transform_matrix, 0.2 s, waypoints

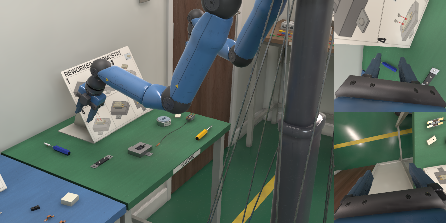R 521 -410 170, 0 0 -100, 0 100 0, 94. L 642 195 130, 45 -4 -89, -89 -7 -44, 46. Base. Camera -571 1480 916, 50 -76 -41, -84 -55 1
right matrix: -1.000 0.000 0.000 0.521 0.000 1.000 0.000 -0.410 0.000 0.000 -1.000 0.170; gripper: 0.094
left matrix: 0.046 -0.893 0.447 0.642 -0.997 -0.068 -0.035 0.195 0.062 -0.444 -0.894 0.130; gripper: 0.046
base: 0.000 0.000 0.000

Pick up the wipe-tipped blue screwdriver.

right matrix: -1.000 0.000 0.000 0.521 0.000 1.000 0.000 -0.410 0.000 0.000 -1.000 0.169
left matrix: 0.305 -0.796 0.523 0.655 -0.924 -0.380 -0.039 0.216 0.230 -0.471 -0.851 0.115
